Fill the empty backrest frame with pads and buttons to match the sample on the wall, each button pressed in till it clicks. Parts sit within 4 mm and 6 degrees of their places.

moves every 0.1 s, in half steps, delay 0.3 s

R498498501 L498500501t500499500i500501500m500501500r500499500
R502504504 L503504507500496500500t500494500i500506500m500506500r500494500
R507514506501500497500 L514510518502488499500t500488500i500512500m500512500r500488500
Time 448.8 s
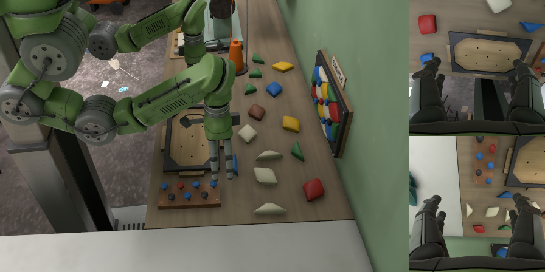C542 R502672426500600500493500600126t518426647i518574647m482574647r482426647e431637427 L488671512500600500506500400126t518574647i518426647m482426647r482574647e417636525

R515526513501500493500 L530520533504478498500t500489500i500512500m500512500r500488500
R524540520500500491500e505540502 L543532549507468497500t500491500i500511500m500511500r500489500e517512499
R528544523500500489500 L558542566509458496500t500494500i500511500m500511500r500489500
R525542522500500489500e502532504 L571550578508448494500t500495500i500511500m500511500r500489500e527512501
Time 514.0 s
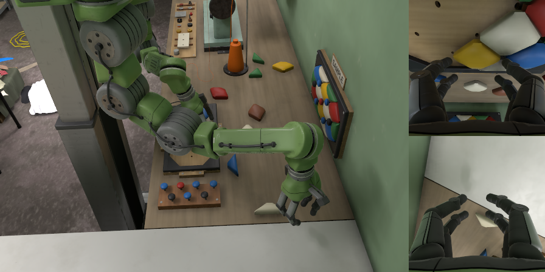C542 R553701399510599496413507452034t518475647i518525647m482525647r482475647e478653432 L493711499535594499501500600091t518553646i518447646m482453647r482546647e438669567

Lt500499500
Lr500501500
hold
L498498501
hold
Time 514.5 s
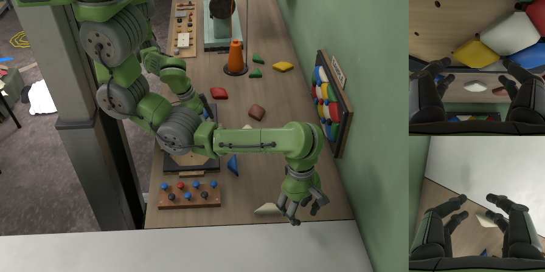C542 R553701399510599496413507452034t518475647i518525647m482525647r482475647e478653432 L493711499535594500501500600093t518554646i518446646m482447647r482554647e438669567

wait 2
L502484504501502502500
L507470512502506504500t500502500i500498500m500497500r500503500
L525472537508516508500t500504500i500497500m500496500r500504500
L545480563512528512500m500496500
L564488585515540515500t500502500i500498500
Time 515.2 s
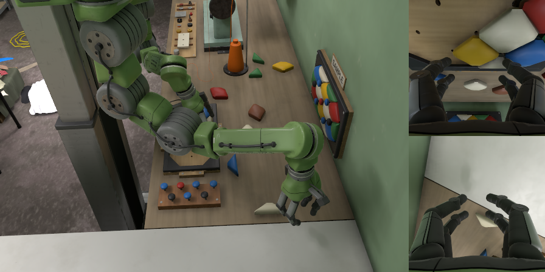C542 R553701399510599496413507452034t518475647i518525647m482525647r482475647e478653432 L494708500534594499503500600093t518554646i518446646m482447647r482554647e437669566

L576494598517548519500
L579496605518550521500
L580498607518550521500
L582498606519550522500
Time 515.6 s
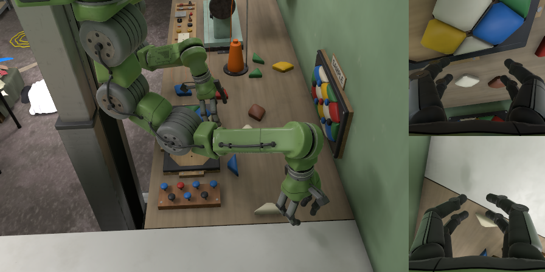C542 R553701399510599496413507452034t518475647i518525647m482525647r482475647e478653432 L505704515524597500528493596099t518558646i518443646m482443647r482557647e431668559

L582498606522552525500
L581496604529552531500
L581494604532550534500
L579494605529550531500
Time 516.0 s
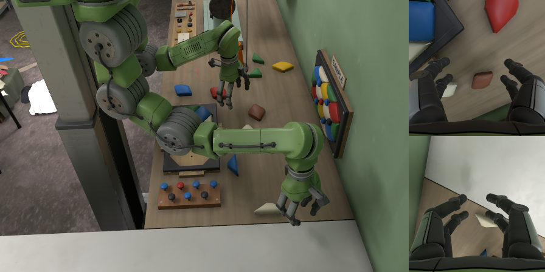C542 R553701399510599496413507452034t518475647i518525647m482525647r482475647e478653432 L522704538508599506563490577100t518558646i518443646m482442647r482558647e442667545

L576496604520548526500
L577498606506548513500
L576500608494546501500
L577502606489540494500
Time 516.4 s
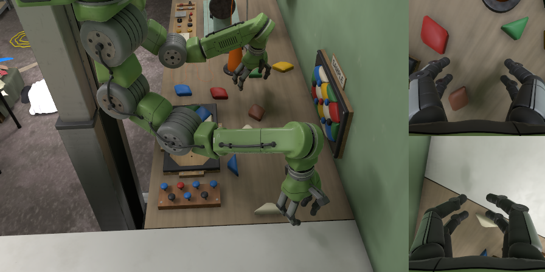C542 R553701399510599496413507452034t518475647i518525647m482525647r482475647e478653432 L540704561490596526589497546100t518558646i518443646m482442647r482558647e467659544

L582504602490536493500
L586506600498532495500
L584508592502528495500
L568508570503522497500
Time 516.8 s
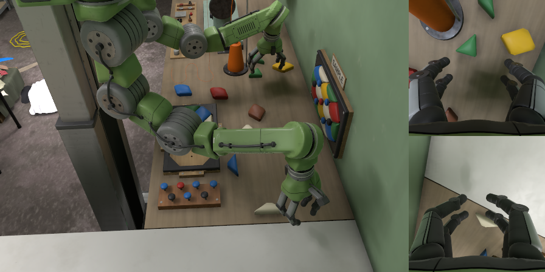C542 R553701399510599496413507452034t518475647i518525647m482525647r482475647e478653432 L557704584495597523599502516100t518558646i518442646m482442647r482558647e484655551

L549506551503516497500
L529506531
L515506513500504496500
L506504504501504497500
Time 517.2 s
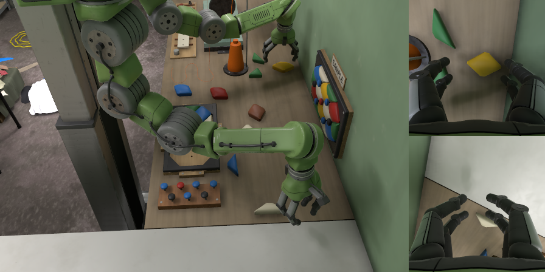C542 R553701399510599496413507452034t518475647i518525647m482525647r482475647e478653432 L574707602499597523600502497100t518558646i518442646m482442647r482558647e500648561

L503502501
hold
hold
hold
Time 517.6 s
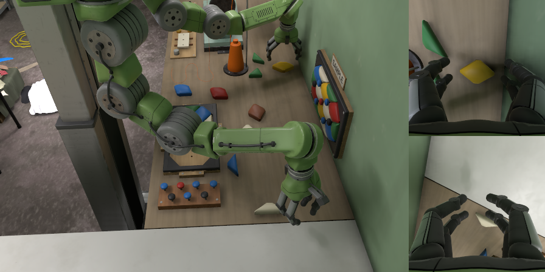C542 R553700399510599496413507452034t518475647i518525647m482525647r482475647e478653432 L577708606501597524600500493100t518558646i518442646m482442647r482558647e503645564

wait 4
L497498499
hold
hold
L497500499500502500500
L499504498500506500500
L499512498500506500500
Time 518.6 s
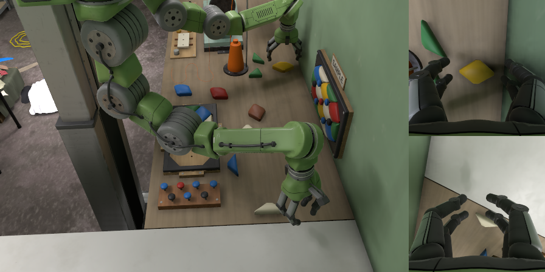C542 R553701399510599496413507452034t518475647i518525647m482525647r482475647e478653432 L577708606502597524600500493100t518558646i518442646m482442647r482558647e503646564

L499520498500506500500
L499530498
L500532500499502498500t500495500i500503500m500502500r500497500
L498526501t500493500i500506500m500504500r500495500
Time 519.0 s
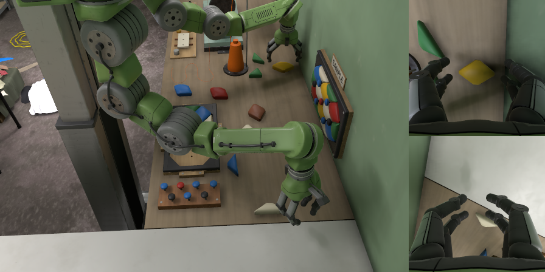C542 R553701399510599496413507452034t518475647i518525647m482525647r482475647e478653432 L577710605502597524599500490100t518558646i518442646m482442647r482558647e503646564

L497516499
L497508499i500506500m500504500r500495500
Lm500504500r500495500
Lm500504500
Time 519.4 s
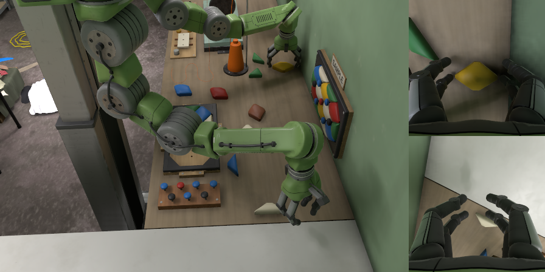C542 R553701399510599496413507452034t518475647i518525647m482525647r482475647e478653432 L578717605503597523599500488091t518553646i518446646m482445647r482554647e504647564

Lt500498500m500500499r500499500
Lt500500501i500504500m500504500r500496500
Lt500497500i500509500m500508500r500491500
L497496499t500501500i500498500m500503500r500499500
L497490499
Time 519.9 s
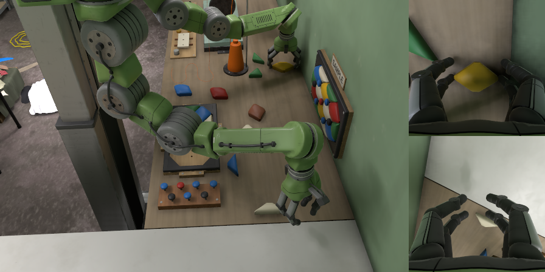C542 R553701399510599496413507452034t518475647i518525647m482525647r482475647e478653432 L578718605503597523599500488085t518551646i518450646m482447647r482551647e504647564

L497482499
L494466496r500499500
L486454489502498499500m500503501
L461452467500488500500
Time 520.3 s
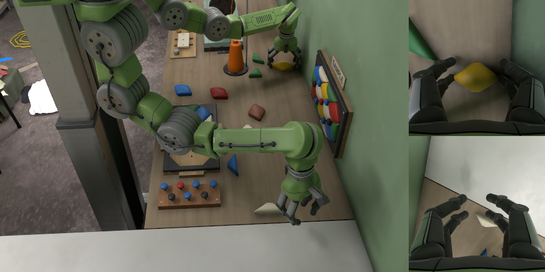C542 R553701399510599496413507452034t518475647i518525647m482525647r482475647e478653432 L578717605503597523599500488083t518550647i518452647m482448646r482551646e503647564

L433458442501480502500
L413470422501476502500m500504500
L405482413501472502500r500497501
L402488412502470504500
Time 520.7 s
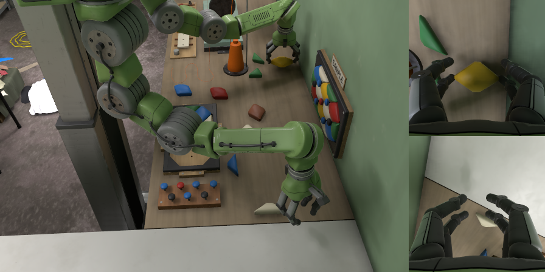C542 R553701399510599496413507452034t518475647i518525647m482525647r482475647e478653432 L574709602503597524600499492086t518551647i518449646m482448647r482552646e499649561

L402488412505468507500r500496501
L405488413510466513500
L409490413514466518500r500495500
Re502502499 L409496413506472508500e438484477
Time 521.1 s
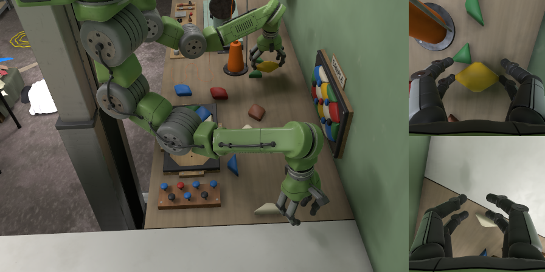C542 R553701399510599496413507452034t518475647i518525647m482525647r482475647e478653432 L554704584499597525599499512086t518551647i518449646m482449647r482553647e481657551

L404502411493478494500r500495500
L401504410485480487500
L401506410485476485500r500495500
L401506410486468489500
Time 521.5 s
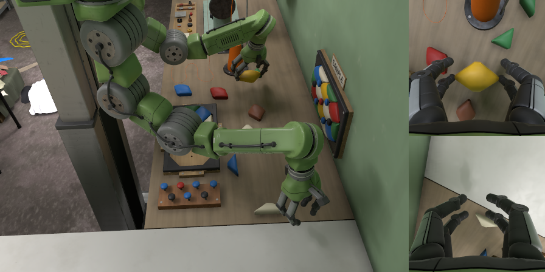C542 R553701399509599496413506452034t518475647i518525647m482525647r482475647e478654432 L533701565486594530594502534086t518551647i518449646m482449647r482552647e466656544

L403508409489460494500m500504500
L406508410490450498500
L406506410490442502500m500505501
L405506409494438507500r500495500
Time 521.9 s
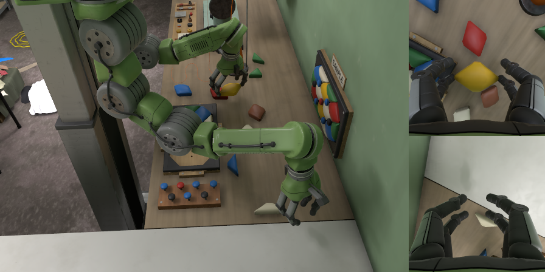C542 R553700399510599496413507452034t518475647i518525647m482525647r482475647e478654432 L512702545494598520586495551086t518551647i518449646m482448646r482551647e443659545

L403506409497436508500
L403506409498434510500m500506500
L407506412498436510500e514502531
L421508425500446509500e517506523
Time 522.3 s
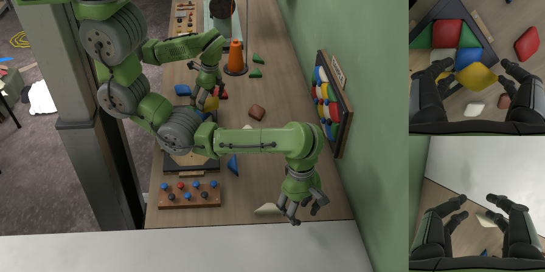C542 R553701399510599496413507452034t518475647i518525647m482525647r482475647e478654432 L492703524488599511558498581086t518551647i518449646m482448647r482551647e433658552

L437508442500458509500m500506500e517508514
L456508460499472507500e511508506
Re500492500 L472508475498482505500m500506500
L486506489r500494500
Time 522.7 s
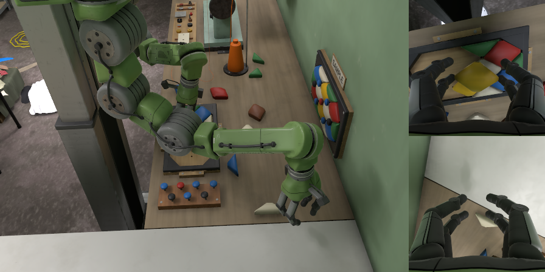C542 R553701399510599496413507452034t518475647i518525647m482525647r482475647e478654432 L473705506480598504516499599086t518551647i518449646m482449647r482551647e435658559

L494504496498496501500
Lm500506500
hold
hold
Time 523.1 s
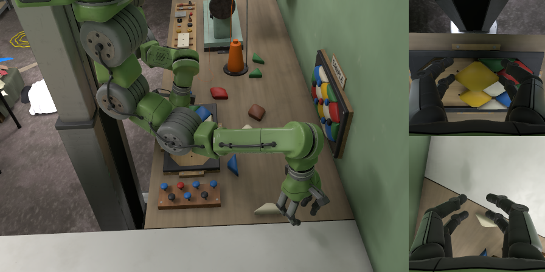C542 R553701399510599496413507452034t518475647i518525647m482525647r482475647e478653432 L466706499476597501502499600086t518551647i518449646m482449647r482551646e437660560

L497510497498500496500m500507500
L498518495499500494500t500503500i500497500m500503500r500497500
L499516498r500498500
L498512501499498498500m500502500
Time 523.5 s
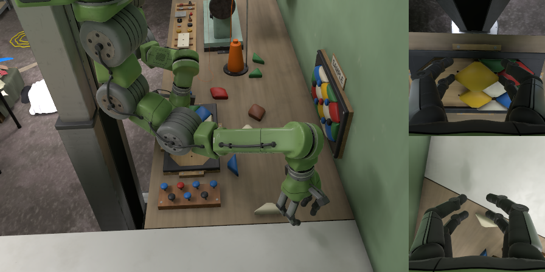C542 R553701399510599496413507452034t518475647i518525647m482525647r482475647e478653432 L466707499477597500500500600086t518551647i518449646m482449647r482551646e437660560

L499510503m500501501r500498501
L499506503i500499500r500499501
L498502501m500501501
Lm500501500
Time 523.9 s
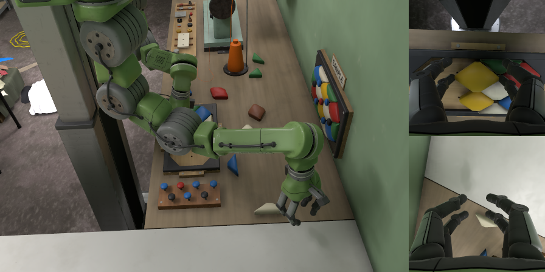C542 R553701399510599496413507452034t518475647i518525647m482525647r482475647e478653432 L466711498479598500500500600091t518554647i518447646m482449646r482552646e437662561

Lm500501500r500499500
Lm500499500
Lr500500499
Lr500501500
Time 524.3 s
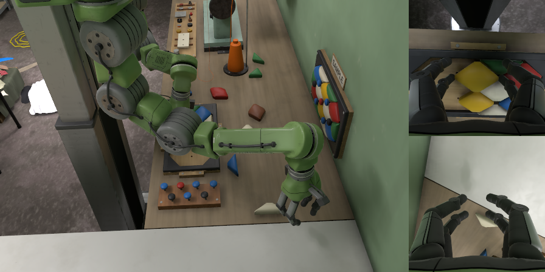C542 R553701399510599496413507452034t518475647i518525647m482525647r482475647e478653432 L466711498479598500500500600092t518554647i518446646m482448647r482552647e437663562

hold
Lm500499499
Lr500501500
hold
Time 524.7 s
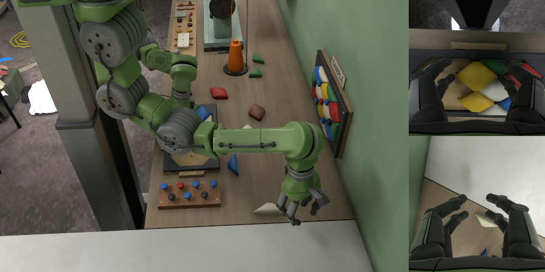C542 R553701399510599496413507452034t518475647i518525647m482525647r482475647e478653432 L466711498479598500500500600092t518554647i518446646m482447647r482553647e437663562

L499500503
hold
hold
hold
L500486504500502500500
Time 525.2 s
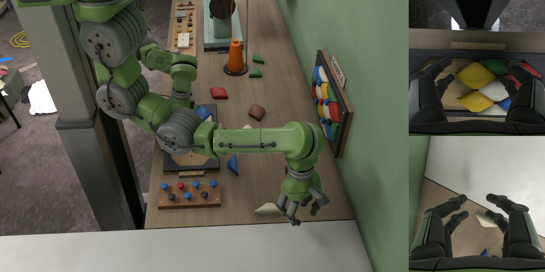C542 R553701399510599496413507452034t518475647i518525647m482525647r482475647e478653432 L467711499479598500500500600092t518554647i518446646m482446646r482554647e437663562

L507472510499506498500t500497500i500503500m500504500r500498500
L526470530500518496500t500491500i500509500m500509500r500492500
L548478553500532496500t500488500i500513500m500513500r500489500
L565488574500542496500i500513500m500513500r500489500
L577492586501550493500t500494500i500512500m500512500r500488500
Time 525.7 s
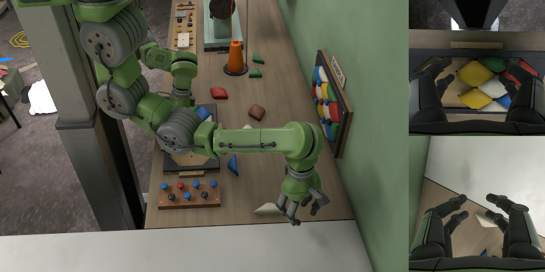C542 R553701399510599496413507452034t518475647i518525647m482525647r482475647e478653432 L467708500480598500502501600091t518553647i518446646m482447646r482554647e436661562

L582494591501552493500t500497500i500512500m500512500r500488500
L582496593504554494500t500496500i500510500m500510500r500488500
L584498592507552495500t500492500i500505500m500505500r500495500
L586498591507546497500t500489500i500504500m500504500r500495500
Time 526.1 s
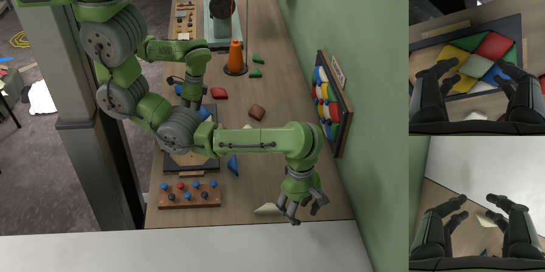C542 R553701399510599496413507452034t518475647i518525647m482525647r482475647e478653432 L481705515484599505531501595065t518542647i518461646m482461646r482541647e430654558

L587496588512540501500t500497499i500506499m500505499r500494498
L587496588515534504500t500499500i500502500m500502500r500497500
L588496590518528505500t500499500r500499500
L589496588518522507500t500494499i500504499m500504499r500496499
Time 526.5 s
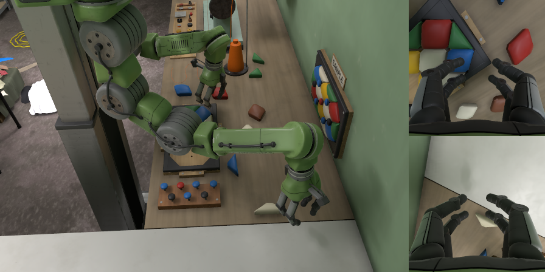C542 R553701399510599496413507452034t518475647i518525647m482525647r482475647e478653432 L500704535489599512564498577048t518534647i518469646m482470646r482532647e433650548

L589496588519520509500t500499500i500499500m500499500r500501500
L591496587519518509500t500499500i500501500m500501500r500498500
L591496587519518509500t500500501i500497501m500497501r500502501
L590496589519518509500
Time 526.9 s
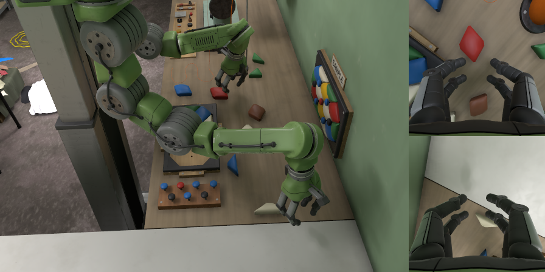C542 R553701399510599496413507452034t518475647i518525647m482525647r482475647e478653432 L519704554486596525579495561042t518530646i518473646m482472646r482528646e451649543

L584496592515514509500
L580496596510510507500r500501500
L572498604503506503500
L564498610498502501500
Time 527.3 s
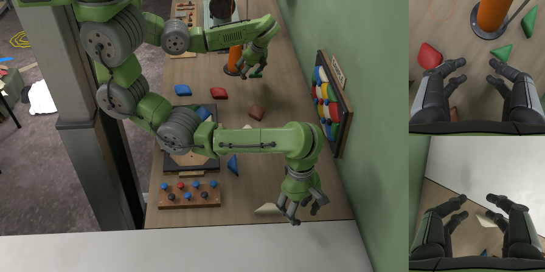C542 R553701399510599496413507452034t518475647i518525647m482525647r482475647e478653432 L539703574482590539587496549042t518529647i518472647m482472646r482528647e473647545

L551500615495498498500
L536500617492498497500
L501504607497502497500
L469506588504508498500e483504531
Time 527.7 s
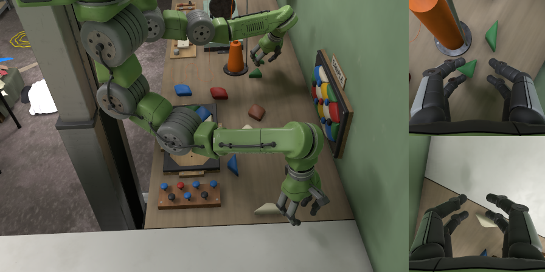C542 R553701399510599496413507452034t518475647i518525647m482525647r482475647e478653432 L555703596478588542589500546042t518529647i518471647m482471647r482529647e493643553

L453510558509510500500e465516509
L456506530509508500500
L468510512507506501500
L485510506
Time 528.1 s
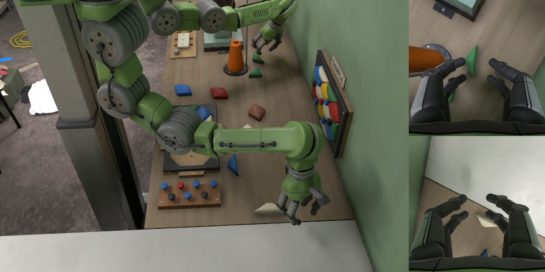C542 R553701399510599496413507452034t518475647i518525647m482525647r482475647e477653432 L556705619478589540589502545042t518529647i518471647m482471647r482529647e499640564

L495508502
L496504502
hold
hold
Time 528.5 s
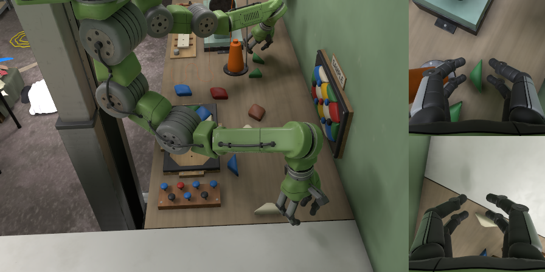C542 R553701399510599496413507452034t518475647i518525647m482525647r482475647e478653432 L550707624479587545591500541042t518529647i518471647m482471647r482529647e493643564

hold
hold
hold
L500498500
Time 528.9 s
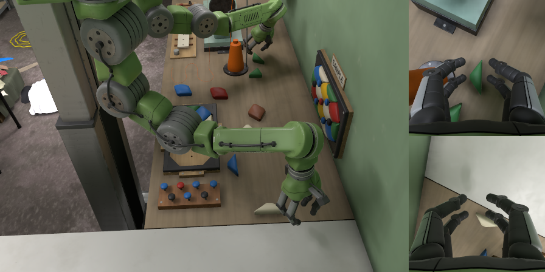C542 R553701399510599496413507452034t518475647i518525647m482525647r482475647e477653432 L549707624479587545591500541042t518529647i518471647m482471647r482529647e492644564

hold
L497506499
L499518498500502500500
L501526497
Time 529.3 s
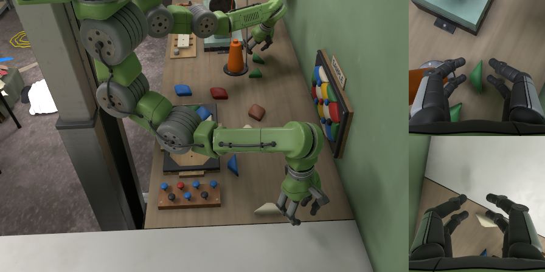C542 R553701399510599496413507452034t518475647i518525647m482525647r482475647e478653432 L550707624479587545591500541042t518529647i518471647m482471647r482529647e493644564

L501532497
L498532501t500495500i500505500m500505500r500495500
L498522501
L497512499t500495500i500505500m500505500r500495500
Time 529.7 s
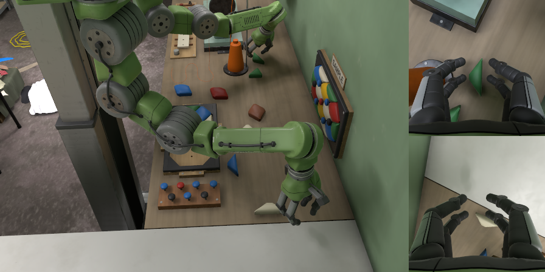C542 R553701399510599496413507452034t518475647i518525647m482525647r482475647e477653432 L550712624479587545591501540042t518529647i518471647m482471647r482529647e493645564

Lt500495500i500505500m500505500r500495500
Lt500499500i500502500m500501500r500498500
Lt500495498i500507498m500507498r500493498
Li500507498m500508498r500492498
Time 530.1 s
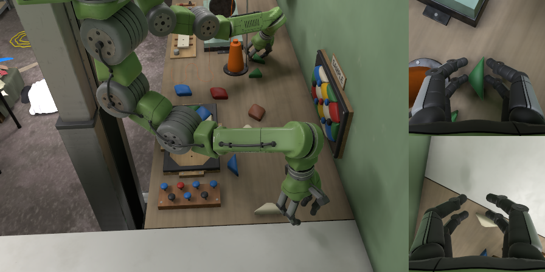C542 R553701399510599496413507452034t518475647i518525647m482525647r482475647e477653432 L550717624479587545591501541032t518524647i518476647m482476647r482524647e494646564

Lt500495499i500507498m500508498r500492498
hold
hold
Lt500503501i500495502m500502500r500498500
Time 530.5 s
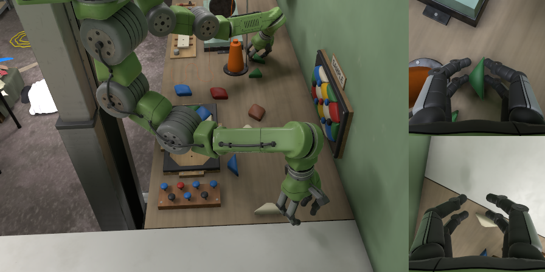C542 R553701399510599496413507452034t518475647i518525647m482525647r482475647e477653432 L550717624479587546591500540020t518519645i518483645m482478646r482522646e494646564

hold
Lt500503501m500503500
L499498498m500504500r500497500
Lr500496500
L497498499m500505499
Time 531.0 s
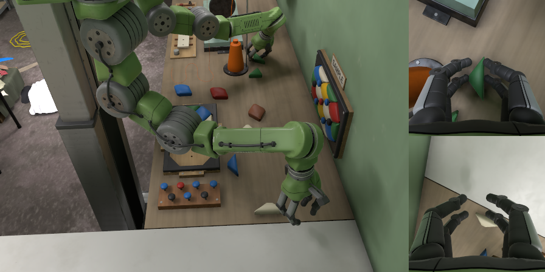C542 R553701399510599496413507452034t518475647i518525647m482525647r482475647e477653432 L550716624479587546591500540021t518519646i518482646m482477647r482522647e494646564

R497496499 L497496499t500502500i500498500m500503499r500497499
R500482500 L497488499
R500466500 L497476499m500503499
R500448500 L501460497
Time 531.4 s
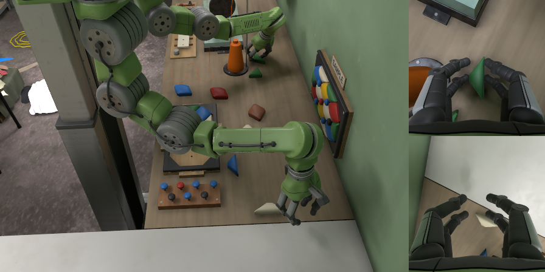C542 R553701399510599496413507452034t518475647i518525647m482525647r482475647e477653432 L550716624479587546591500540024t518520646i518480647m482478647r482522648e494646564

R500436500 L510448493499496498500m500504499r500496498
R500446500 L534446474499490498500
R500468500 L554450450495488498500
R501486497 L548456420487500495500
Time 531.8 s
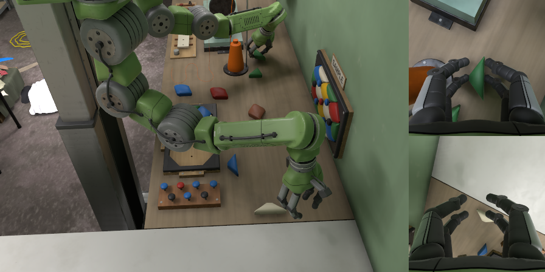C542 R554692399510599496413507452034t518475647i518525647m482525647r482475647e478650431 L550710623480587545591500541028t518522646i518478647m482478647r482522647e493645564

L528460396480518489500
L506464386476530486500m500504498
L496464382475532483500r500496499
L496468382475518483500
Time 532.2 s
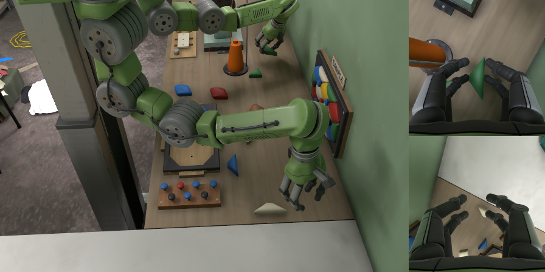C542 R554686399509599496413507452034t518475647i518525647m482525647r482475647e480646431 L560700610482590539591500542028t518522646i518478647m482478647r482522646e499639561

L500470382474502485500
R501500502 L507472383470486487500
L511472386469478490500
L510474404474484490500r500495499
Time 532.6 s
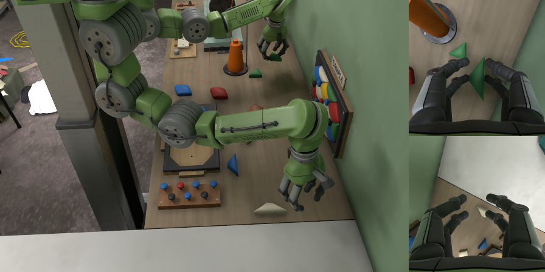C542 R554685399510599496413507452034t518475647i518525647m482525647r482475647e480646431 L561693583500597525596493527028t518522646i518478647m482478646r482522646e487641552

L504480424481492491500m500505499
L499486448486496493500
L498490470491500495500
L497496488
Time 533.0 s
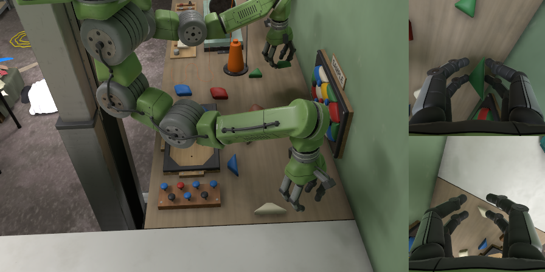C542 R554686399509599496413507452034t518475647i518525647m482525647r482475647e480646431 L564687560507600506592491539028t518522646i518478647m482478646r482522646e485642548

L498498496497500499500
hold
hold
hold
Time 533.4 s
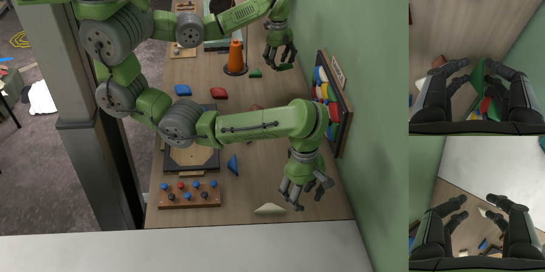C542 R554686399510599496413507452034t518475647i518525647m482525647r482475647e480646431 L564686554510600501591490540028t518522646i518478647m482478646r482522646e483642547

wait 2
B499500500
Lm500505500r500494500 B497500500
B495500500
B494500500
